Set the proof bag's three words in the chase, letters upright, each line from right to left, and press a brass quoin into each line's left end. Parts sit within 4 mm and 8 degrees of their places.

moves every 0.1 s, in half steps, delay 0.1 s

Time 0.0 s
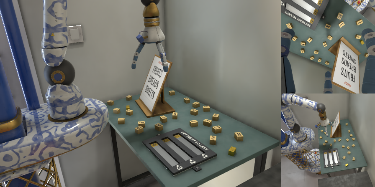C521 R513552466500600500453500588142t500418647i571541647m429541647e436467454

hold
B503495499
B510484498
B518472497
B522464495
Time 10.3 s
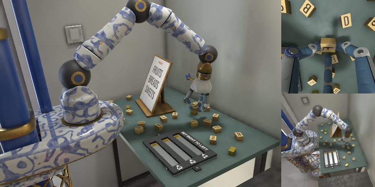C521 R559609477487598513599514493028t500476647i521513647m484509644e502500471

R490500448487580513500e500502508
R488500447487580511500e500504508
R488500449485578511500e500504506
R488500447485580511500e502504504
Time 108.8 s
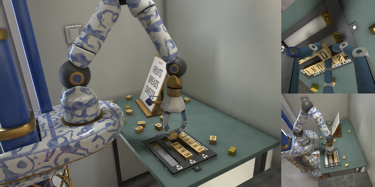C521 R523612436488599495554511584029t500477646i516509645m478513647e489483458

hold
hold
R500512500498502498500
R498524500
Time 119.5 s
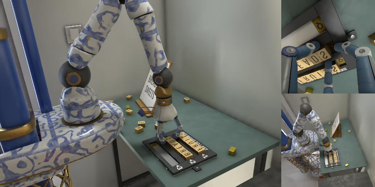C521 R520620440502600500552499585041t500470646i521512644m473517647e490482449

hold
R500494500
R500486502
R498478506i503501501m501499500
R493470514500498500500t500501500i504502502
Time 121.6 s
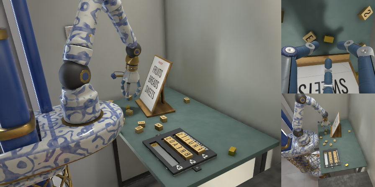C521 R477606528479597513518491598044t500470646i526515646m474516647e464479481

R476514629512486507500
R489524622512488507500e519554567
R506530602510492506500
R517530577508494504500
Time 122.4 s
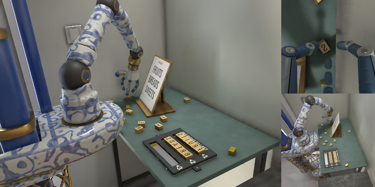C521 R476613560471594519509483598044t500470646i526515646m474516647e470495498

hold
hold
R498508502500498500500
R496518504
R494526506
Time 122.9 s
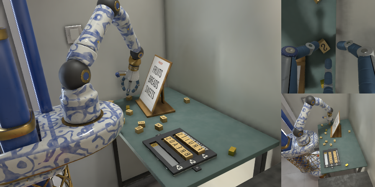C521 R476614560471594519509483598044t500470646i526515646m474516647e471495498

R492530506500498500500
R492526506
R494518504
R496510500
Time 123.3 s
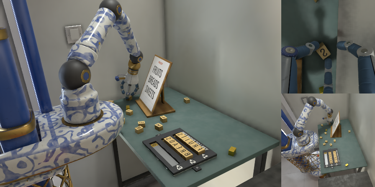C521 R474620561471594518507483598044t500470646i526515646m474516647e472499502

hold
hold
hold
Rt500504500i496498500m505497499
hold
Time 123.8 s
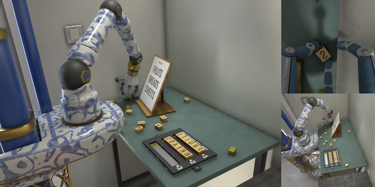C521 R474621561471594518507483598042t500471646i525515646m474515647e472499502

Rt500504500
Rt500504500i496498500m504497500
Rt500499500m499500500
Rt500499500i497498500
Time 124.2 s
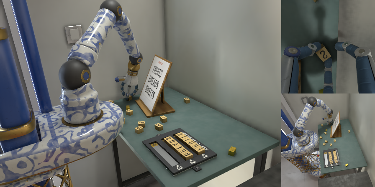C521 R474621561471594519507483598034t500475647i520512646m478513647e472499502

Rt500503499m503498499
Rt500506498i496498498m507496498
R500496500
R500488500t500505499m505495498
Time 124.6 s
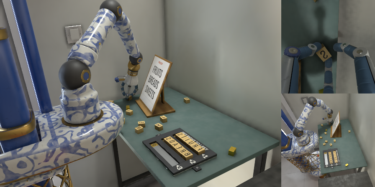C521 R474621561471594519507483598030t500476646i517510645m480514646e472499502

R500478500
R500468498
R498460490m503494498
R499456478500502500500
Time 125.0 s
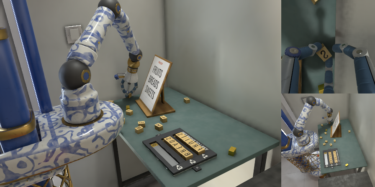C521 R474616561471594519507483598029t500476647i516510644m480514646e471497500

R498458456498504500500
R499462430498506502500
R504470404498508502500
R513478382498510502500e495450432
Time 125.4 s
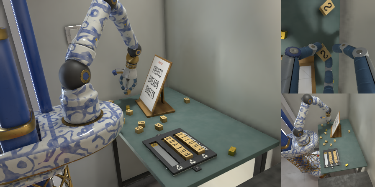C521 R474607550472594519511483598029t500476647i516510644m480514646e469488492

R524484373498512504500
R532488371496514504500
R538492372496512504500
R542496374496512504500
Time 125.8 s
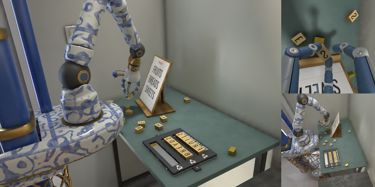C521 R480604520472594521521485596029t500476647i516510644m480514646e469477473

R545498376496512504500
R549500376494514502500
R551502376494514502500m503493498
R553504376496512504500
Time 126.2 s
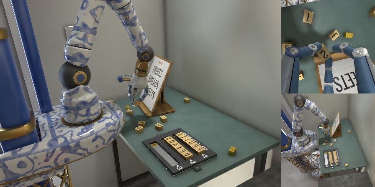C521 R490604494472593522531487594029t500476647i516510644m480513646e472474461

R557506378496512504500e527506469
R557508378496512502500e533510473
R553510376496512502500
R550510374496512502500
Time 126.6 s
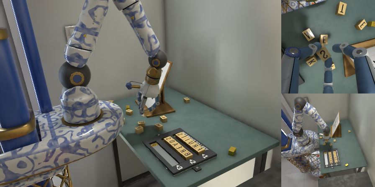C521 R502605468472593524540489591029t500476647i516510644m479513646e479476454

R548510372494512502500
R546510372494510502500
R544512372496510502500
R542512372496510502500
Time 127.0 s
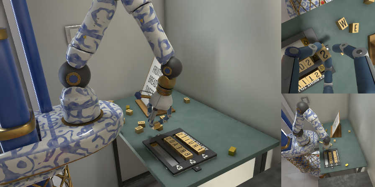C521 R511607442473593524548491587029t500476647i516510644m479513646e488480445

R540512374496512502500
R537512376496512502500e546540454
R535514389498510502500e544542458
R528516409498506502500
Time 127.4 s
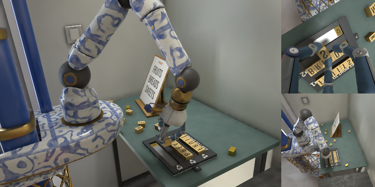C521 R519609417473593526555493583029t500476647i516510644m479513646e497488435

R519514437498504502500
R509510466
R505504486
hold
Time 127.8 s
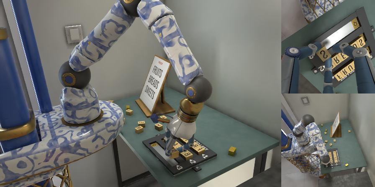C521 R522612408472593526556494582029t500476647i516510644m479513646e501493430

hold
hold
R500514500498502500500
R500526502498504500500
R500528502498504500500
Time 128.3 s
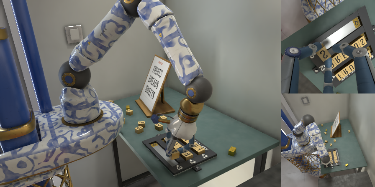C521 R522614407473593525557495582029t500476647i516510644m479513646e502494430

R500522500
R502512500
R502506500502500496500t500505498m503494499
R500506498504500490500
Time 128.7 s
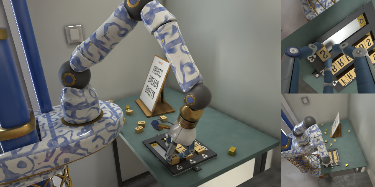C521 R523618408473593525558495581029t500475647i516510644m479513646e504496429

R496508496509500484500
R494506496509500484500
R496504496507500486500
R498502498
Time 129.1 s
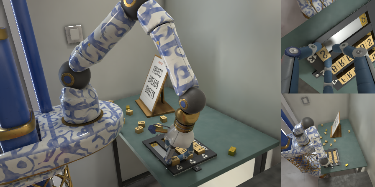C521 R522619407483594530557485581029t500476647i516510644m478512647e501494423

hold
hold
Rt500504499m503496498
Rt500501499m501499499
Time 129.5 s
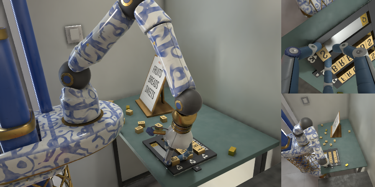C521 R522619407485594530557483580029t500476647i516510644m478513647e500494423

Rt500499500i501500500m499500500
Rt500499500i501501500m499500500
Rt500498500i502501500m498501500
Rt500498500i503502500m497501500
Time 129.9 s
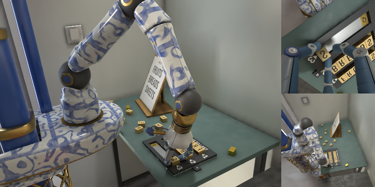C521 R522619407484594530557483580032t500474647i517510644m477513647e500494423

Rt500497500m497501500
Rm497501500
Rt500498500
R500492500m497501501
R500484500
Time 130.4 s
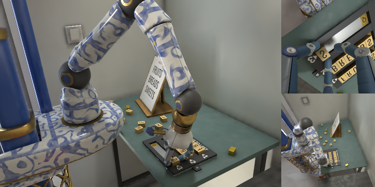C521 R522619407484594530557483581038t500471647i519512644m475514647e500493423

R500472500i502501501m499500500
R500462500t500501500i504502502m501500500
R500458500m502499499
R500460500i503502501
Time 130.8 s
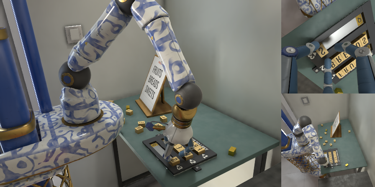C521 R522613407485594530557483580040t500471647i522513646m474515647e496489425

R500472500
R500484500i502501500
R500492500
hold
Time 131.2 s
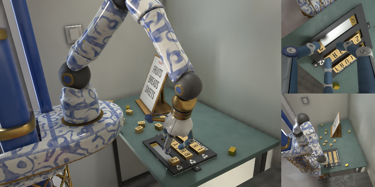C521 R522607407485594530557483580041t500472647i524514646m475514646e494487426

hold
hold
B497502500
B488507500
B477514501
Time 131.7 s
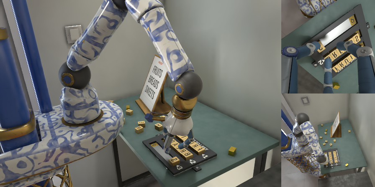C521 R522607407484594530557483581041t500472647i525515646m475514646e494487426

B468519501
B465521501
B466520501
B473516501
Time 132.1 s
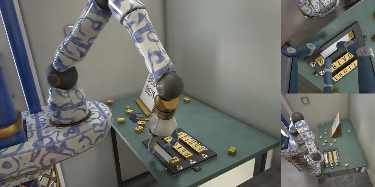C521 R508607408484594530557483581041t500472647i525515646m475514646e480487427

B485509500
hold
hold
hold
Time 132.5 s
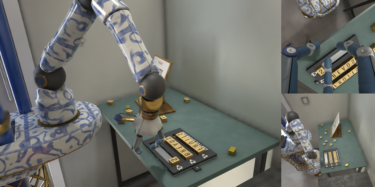C521 R499607409484594530557483581041t500472647i525515646m475514646e471487428

hold
hold
hold
R500500502500504500500t500498500i501500500m499501500
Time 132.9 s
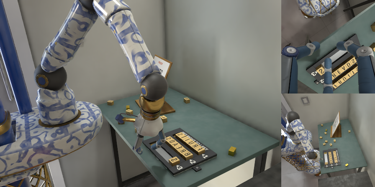C521 R499607409484594530557483581041t500472647i525515646m475514646e471487428

R500500506498510502500
R497498516494522506500
R497498526490536510500
R496498538485554513500
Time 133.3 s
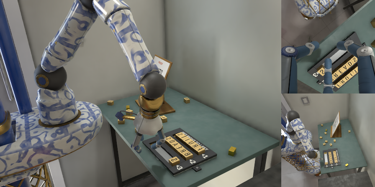C521 R499607412485595529569489571044t500470647i526515646m474515647e471486431

R496498544483566515500
R496498548483572515500
R496498550483574515500
R496498550483576515500
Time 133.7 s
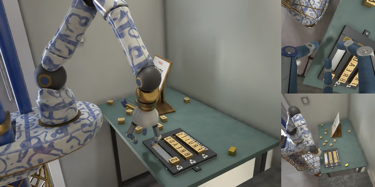C521 R498607421488597523596505528044t500470647i526515646m474515647e468483441

R496500550483576513500
R496502550483576511500e485494557
R496502550485576511500e485496559
R496502550486576509500e483496555
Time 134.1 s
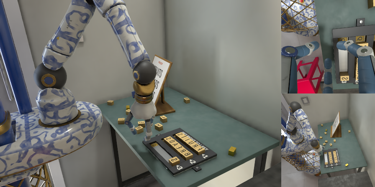C521 R497607432491598517595514472044t500470647i526515646m474515647e465481453

R496504548486578507500e481496553
R494504548486578507500
R494506550488576505500
R496506550488576503500
